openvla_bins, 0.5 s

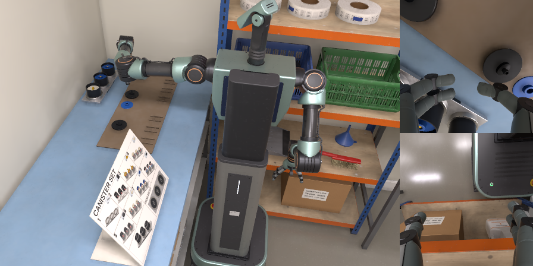R 472 247 2006, -3 75 66, -99 -14 10, 126, tips 0 -75 146, 12 74 147, -12 74 147. L -414 -288 2062, -15 76 63, 44 63 -64, 31, tips 0 24 130, 12 -24 131, -12 -23 131. Base. Camera 2070, 3 -75 -66

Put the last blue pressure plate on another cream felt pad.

128 129 127 129 128 128 255 128 128 128 128 128 128 128 128 128 129 129 125 128 128 128 62 128 128 128 128 128 128 128 128 128 37 98 128
